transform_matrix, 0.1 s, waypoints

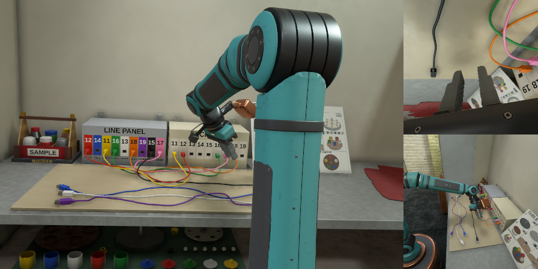R 702 -145 102, 19 -55 -82, 95 31 1, 22. Camera -344 260 381, 94 -27 -19, -26 -96 6
matrix: -0.253 0.949 0.186 0.702 0.777 0.314 -0.545 -0.145 -0.576 0.007 -0.817 0.102; gripper: 0.022

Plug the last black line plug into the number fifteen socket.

matrix: 0.009 1.000 -0.010 0.650 0.820 -0.013 -0.572 -0.236 -0.572 -0.003 -0.820 0.082
